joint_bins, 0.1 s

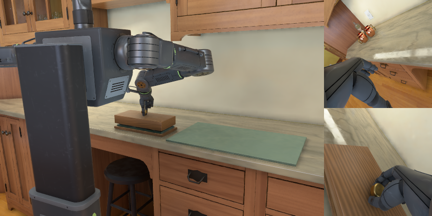R joints 81 22 -104 109 41 -65 81, 472 30 85, -4 1 -100, 93 36 -3, 17, tips 14 25 104, 20 55 105, 6 53 105, -8 36 47, -18 35 42. L joints 90 130 -93 132 58 -64 55, 269 541 200, 0 0 -100, -71 -70 0, 81, tips 13 10 103, 18 -89 104, 3 -90 105, -11 -90 102, -24 -88 86. Torso joints 842. Base. Camera -660 -617 403, 88 42 -22, 43 -90 -3

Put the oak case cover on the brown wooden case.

127 128 128 127 127 128 128 8 128 128 128 128 128 128 128 128 128 128 128 128 128 128 128 128 128 128 128 128 128 128 255 128 128 128 128 128 128 128 128 128 128 128 128 128 128 128 128 128 128 128
